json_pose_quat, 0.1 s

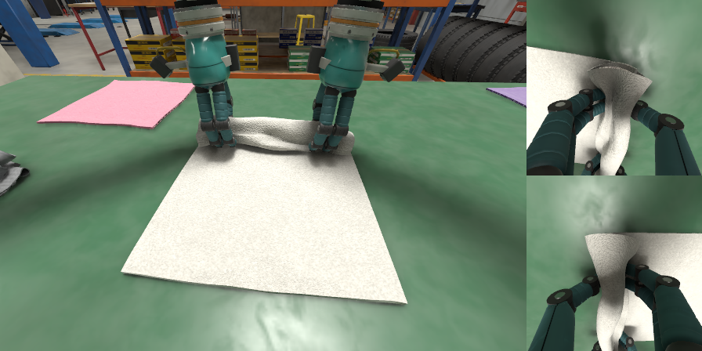R 494 -97 844, -6 10 -99, -100 1 6, 18, tips 0 -18 145, 12 17 146, -12 18 146. L 508 65 844, -6 -10 -99, 100 -3 -6, 21, tips 0 20 145, 12 -18 146, -12 -18 146. Base. Head 0 43. Camera 191 0 1037, 73 0 -68, 0 -100 0
{"right": {"position": [0.494, -0.097, 0.844], "rotation": [0.014, -0.701, 0.711, 0.055], "gripper": 0.018, "thumb": [0.000, -0.018, 0.145], "index": [0.012, 0.017, 0.146], "middle": [-0.012, 0.018, 0.146]}, "left": {"position": [0.508, 0.065, 0.844], "rotation": [0.013, 0.717, 0.695, -0.056], "gripper": 0.021, "thumb": [0.000, 0.020, 0.145], "index": [0.012, -0.018, 0.146], "middle": [-0.012, -0.018, 0.146]}, "base": [0.000, 0.000, 0.000], "head": [0.000, 0.749]}

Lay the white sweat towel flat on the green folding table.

{"right": {"position": [0.491, -0.097, 0.846], "rotation": [0.035, -0.702, 0.710, 0.034], "gripper": 0.004, "thumb": [0.000, -0.006, 0.140], "index": [0.012, 0.008, 0.143], "middle": [-0.012, 0.009, 0.143]}, "left": {"position": [0.507, 0.065, 0.846], "rotation": [0.035, 0.719, 0.694, -0.036], "gripper": 0.006, "thumb": [0.000, 0.008, 0.140], "index": [0.012, -0.008, 0.143], "middle": [-0.012, -0.009, 0.143]}}
